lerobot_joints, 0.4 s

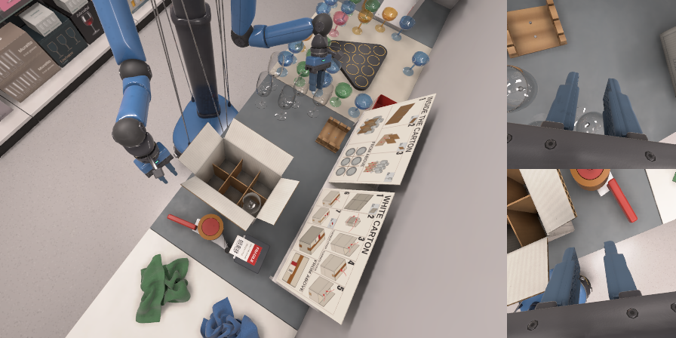R joints -5 29 90 9 -103 153, 638 -130 317, 25 18 -95, 58 -81 0, 30. L joints 66 -8 128 31 -100 148, 322 480 286, 58 3 -82, 33 -92 20, 30. Torso joints 822. Base. Camera 908 56 1105, -30 12 -94, 16 98 7
{"right_j1.pos": -5.1, "right_j2.pos": 29.1, "right_j3.pos": 90.1, "right_j4.pos": 9.4, "right_j5.pos": -103.4, "right_j6.pos": 152.9, "right_grip.pos": 32, "left_j1.pos": 66.1, "left_j2.pos": -7.8, "left_j3.pos": 127.9, "left_j4.pos": 31.4, "left_j5.pos": -100.4, "left_j6.pos": 148.4, "left_grip.pos": 32, "t1.pos": 821.7, "forward.pos": 0.0, "left.pos": 0.0, "turn_left.pos": 0.0}

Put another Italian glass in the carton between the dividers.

{"right_j1.pos": -5.1, "right_j2.pos": 29.1, "right_j3.pos": 90.1, "right_j4.pos": 9.4, "right_j5.pos": -103.4, "right_j6.pos": 152.9, "right_grip.pos": 32, "left_j1.pos": 77.0, "left_j2.pos": -9.0, "left_j3.pos": 125.3, "left_j4.pos": 25.5, "left_j5.pos": -98.1, "left_j6.pos": 147.7, "left_grip.pos": 33, "t1.pos": 821.7, "forward.pos": 0.0, "left.pos": 0.0, "turn_left.pos": 0.0}
